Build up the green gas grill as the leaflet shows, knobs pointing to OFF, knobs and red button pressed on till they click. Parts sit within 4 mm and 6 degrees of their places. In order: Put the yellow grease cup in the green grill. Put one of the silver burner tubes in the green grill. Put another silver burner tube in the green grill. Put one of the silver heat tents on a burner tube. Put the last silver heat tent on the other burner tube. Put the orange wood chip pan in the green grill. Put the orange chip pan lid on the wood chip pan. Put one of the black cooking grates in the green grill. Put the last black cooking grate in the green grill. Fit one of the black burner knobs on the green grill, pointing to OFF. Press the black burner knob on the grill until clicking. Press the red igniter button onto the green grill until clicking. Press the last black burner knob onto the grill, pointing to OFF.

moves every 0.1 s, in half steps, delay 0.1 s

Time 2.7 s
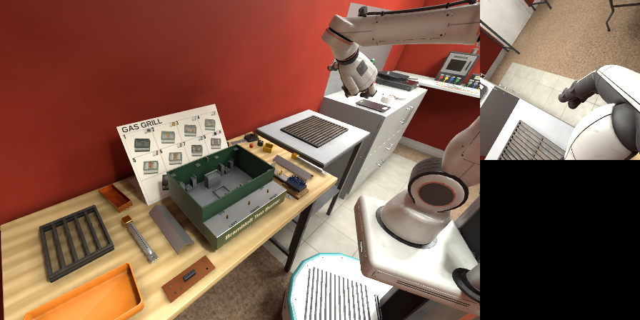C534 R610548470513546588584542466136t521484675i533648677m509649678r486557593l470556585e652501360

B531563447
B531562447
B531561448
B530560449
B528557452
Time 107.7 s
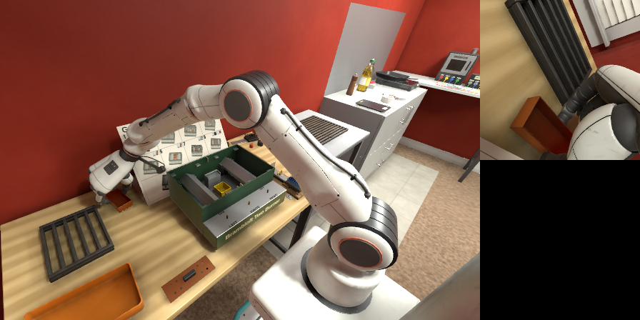C534 R396649395472590532437508422026t522533677i522600678m509561593r486558583l470558575e510536358

R513476489m500502498r499502498l500501498
R525454477
R536430465
R544418457m500501499r500502499
R548410457
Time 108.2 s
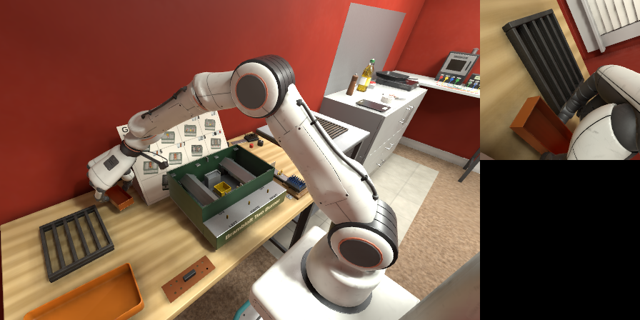C534 R401638389471590532437508423027t522533677i522600678m509563590r485560580l469559573e516528354

R553410459
R562412468
R572420479497502499500
R583432493497504499500
R593442504499504498500
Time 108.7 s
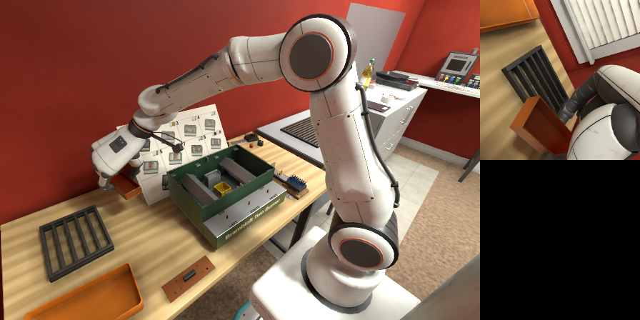C534 R418615380471590532436507423028t522533677i522600678m509564589r486561580l469559572e534511343

R600452514498504496500
R604462523498506496500
R605474529501506497500
R606482531501506497500
R603484535498508496500
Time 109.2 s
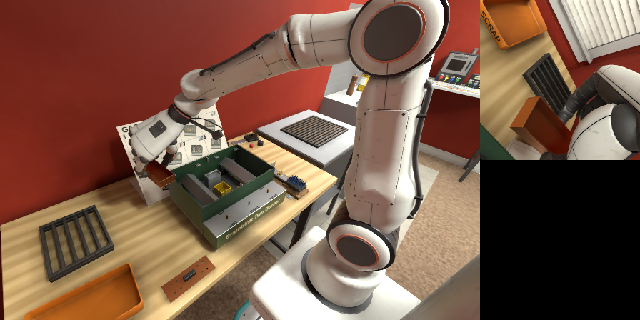C534 R445605385472590534433507426028t522533677i522600678m509564589r486561580l469559572e556503335

R601486540498508496500
R601492545500506496500
R600496547500506496500
R601504545500508496500
R600516543501508497500
